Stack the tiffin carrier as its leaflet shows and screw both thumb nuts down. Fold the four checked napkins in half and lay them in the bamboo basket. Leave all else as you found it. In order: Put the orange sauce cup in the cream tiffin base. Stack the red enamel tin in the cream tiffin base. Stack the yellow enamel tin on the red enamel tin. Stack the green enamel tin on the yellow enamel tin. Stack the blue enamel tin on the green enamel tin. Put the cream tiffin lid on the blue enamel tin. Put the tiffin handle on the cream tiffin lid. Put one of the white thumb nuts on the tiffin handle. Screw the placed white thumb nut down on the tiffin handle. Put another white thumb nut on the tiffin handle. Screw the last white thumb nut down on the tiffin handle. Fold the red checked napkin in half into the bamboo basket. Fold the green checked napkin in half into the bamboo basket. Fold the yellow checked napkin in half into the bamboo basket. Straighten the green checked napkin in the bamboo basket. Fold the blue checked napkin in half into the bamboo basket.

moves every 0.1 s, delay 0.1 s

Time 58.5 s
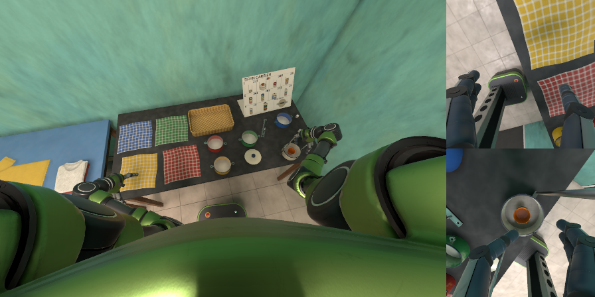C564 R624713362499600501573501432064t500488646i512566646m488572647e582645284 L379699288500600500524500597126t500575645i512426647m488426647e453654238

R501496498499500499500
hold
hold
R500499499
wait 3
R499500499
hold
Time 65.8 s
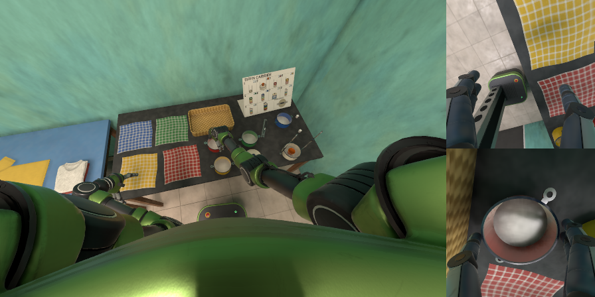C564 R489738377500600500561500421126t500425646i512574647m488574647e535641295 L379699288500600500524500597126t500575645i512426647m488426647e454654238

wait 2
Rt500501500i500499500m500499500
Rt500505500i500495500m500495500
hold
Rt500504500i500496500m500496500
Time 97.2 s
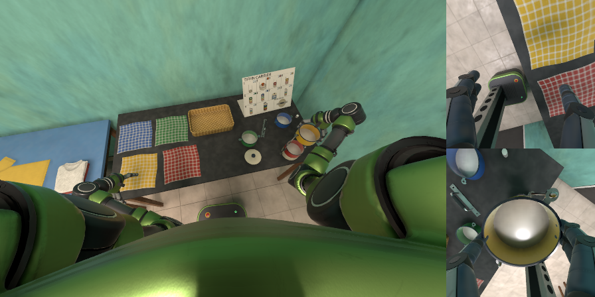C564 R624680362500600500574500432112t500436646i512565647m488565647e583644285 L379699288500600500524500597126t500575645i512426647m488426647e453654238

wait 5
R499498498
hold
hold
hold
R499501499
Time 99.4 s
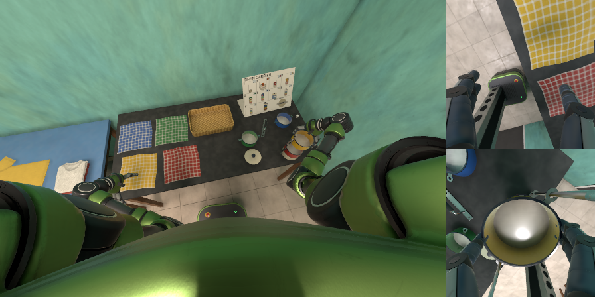C564 R624698362500600500574500432112t500436646i512565647m488565647e582646284 L379699288500600500524500597126t500575645i512426647m488426647e453654238

R500526499
R500524498
R500522499
R499519498
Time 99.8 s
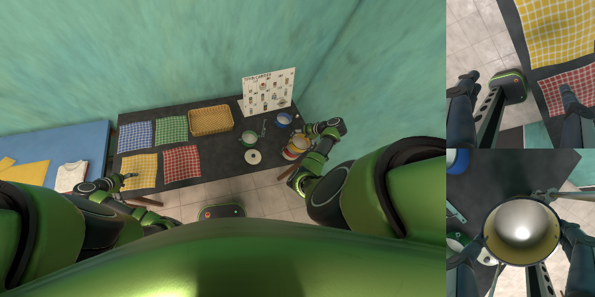C564 R624707362500600500574500432112t500436646i512565647m488565647e582645284 L379699288500600500524500597126t500575645i512426647m488426647e453654238

R499515499
R499511499
R500508499
hold
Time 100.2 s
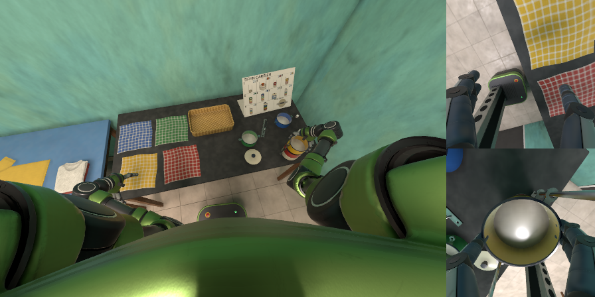C564 R624712362500600500574500432112t500436646i512565647m488565647e582645284 L379699288500600500524500597126t500575645i512426647m488426647e453654238

hold
hold
hold
R499500499
R499501499
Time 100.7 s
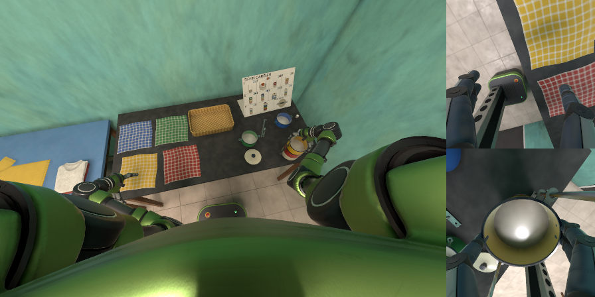C564 R624713362500600500574500432112t500436646i512565647m488565647e582645284 L379699288500600500524500597126t500575645i512426647m488426647e453654238

R499502499
R500502499t500522502m500477503
R500502499
R500502499
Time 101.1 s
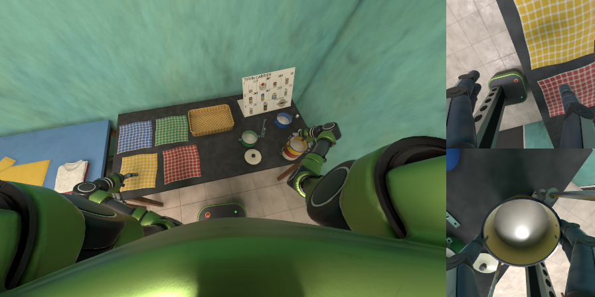C564 R624714362500600500574500432112t500436646i512565647m488565647e583645284 L379699288500600500524500597126t500575645i512426647m488426647e453654238

R499502499
R499502499
R499502499
R500502499
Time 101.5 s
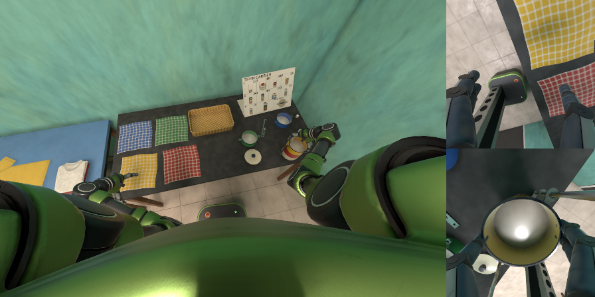C564 R624716362500600500574500432112t500437646i512565647m488565647e583645285 L379699288500600500524500597126t500575645i512426647m488426647e453654238

R500503499
R500504499
R500499499500500500500
hold
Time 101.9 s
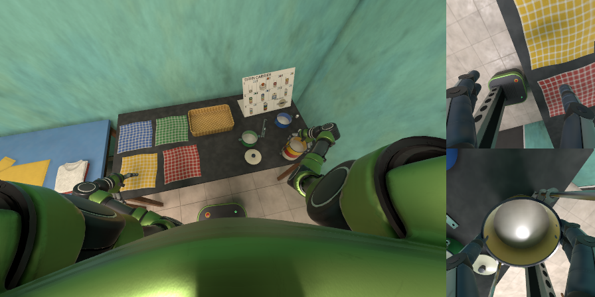C564 R624716363501600500574499432112t500437646i512565647m488565647e583645285 L379699288500600500524500597126t500575645i512426647m488426647e454654238

hold
hold
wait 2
Rt500520503i500480503m500478503
Rt500510502i500491502m500490502
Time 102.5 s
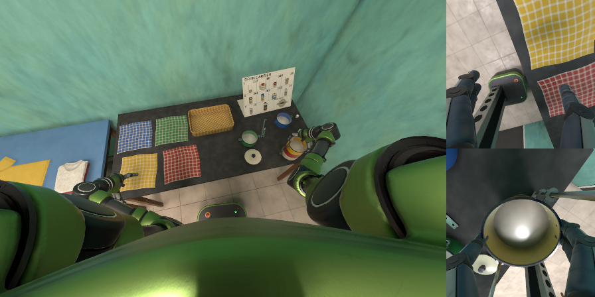C564 R624716362501600500574499432116t500434645i512567647m488567646e583645285 L379699288500600500524500597126t500575645i512426647m488426647e453654238

Rt500499500i500501500m500501500
Rt500499500i500502500m500502500
Rt500498500i500503500m500503500
Rt500497500i500503500m500503500
Rt500494501i500505500m500506500
Rt500493500i500505500
Rt500494500
hold
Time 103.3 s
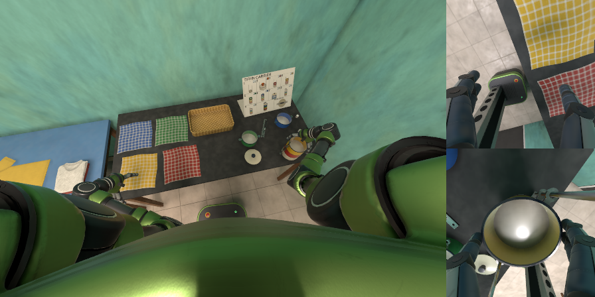C564 R624716362500600500574500432126t500425645i512574647m488574646e583645285 L379699288500600500524500597126t500575645i512426647m488426647e453654238

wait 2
R499495499
R499489499
R499482499
R499478499500501501500
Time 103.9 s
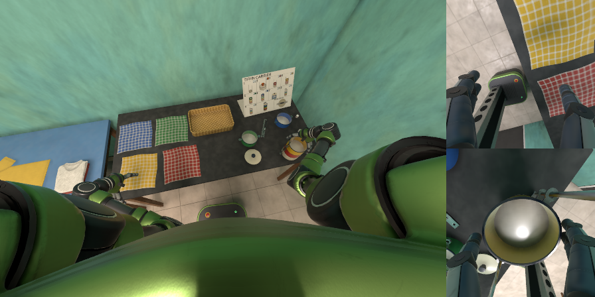C564 R624714362501600500574500432126t500425645i512574647m488574646e582645284 L379699288500600500524500597126t500575645i512426647m488426647e453654238

R498478500500505501500
R497480501500509500500
R495482503500514500500
R494484505500518500500
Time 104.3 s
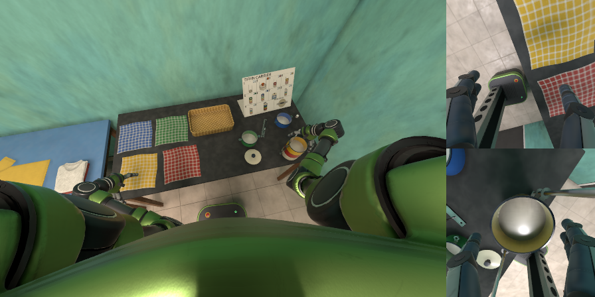C564 R624707363500600500569500428126t500425645i512574647m488574646e581646283 L379699288500600500524500597126t500575645i512426647m488426647e453654238

R493484506500520500500
R492485506500521500500
R492486506501522500500
R492488507501520500500
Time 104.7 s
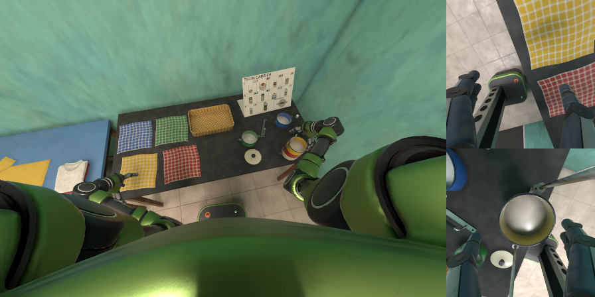C564 R621702365500600500551500414126t500425645i512574647m488574646e578648281 L379699288500600500524500597126t500575645i512426647m488426647e453654238

R491492507500508500500
R491495508500494500500
R490497509500484500500
R490500510500480500500
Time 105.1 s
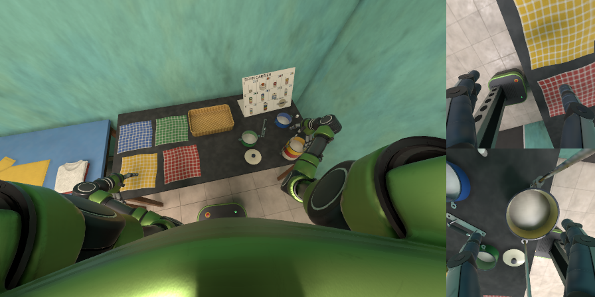C564 R619700368500600500545500411126t500425645i512574647m488574646e577647282 L379699288500600500524500597126t500575645i512426647m488426647e453654238

R489501510500479500500
R489501510500478500500
R489502510500478500500
R488502510501478500500
